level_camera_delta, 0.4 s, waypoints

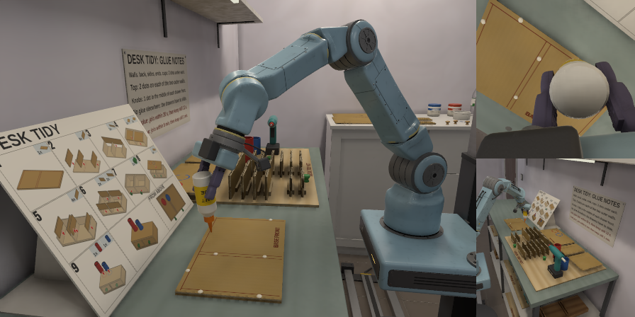R -61 228 601, -36 90 -25, -59 -1 81, 37. Base. Camera 1205, -1 26 96, 100 3 0

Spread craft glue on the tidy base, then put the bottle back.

R492508546500500500496 B500500500
